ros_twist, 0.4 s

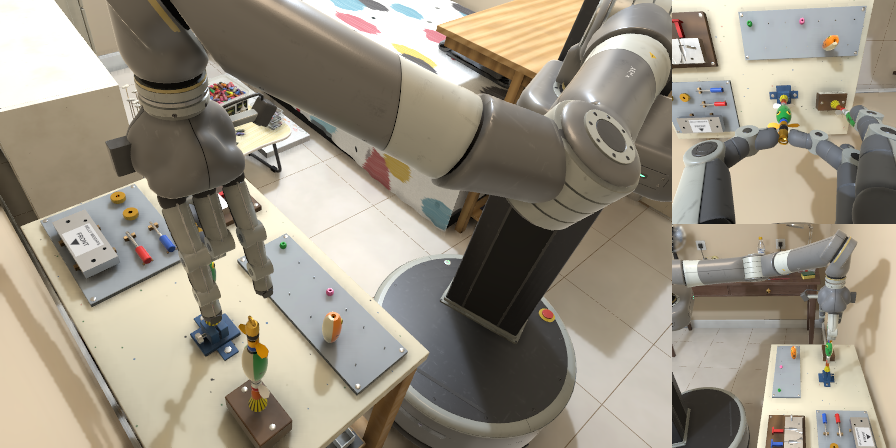R 653 -308 217, 0 0 -100, 34 94 0, 10, tips 0 -19 158, 30 95 176, 0 14 160, -30 95 176. Base. Camera 888 1 623, -62 -34 -71, -56 82 9

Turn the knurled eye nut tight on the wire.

twist: {linear: {x: -0.001, y: 0.001, z: 0.042}, angular: {x: 0.00, y: 0.00, z: 1.47}}
gripper: {position: 0.016}
thumb: {thumb_x: 0.000, thumb_y: -0.007, thumb_z: 0.000}
index: {index_x: 0.000, index_y: 0.012, index_z: -0.007}
middle: {middle_x: 0.000, middle_y: 0.007, middle_z: 0.001}
ring: {ring_x: 0.000, ring_y: 0.014, ring_z: -0.008}
cmd_vel: {linear: {x: 0.000, y: 0.000}, angular: {z: 0.000}}
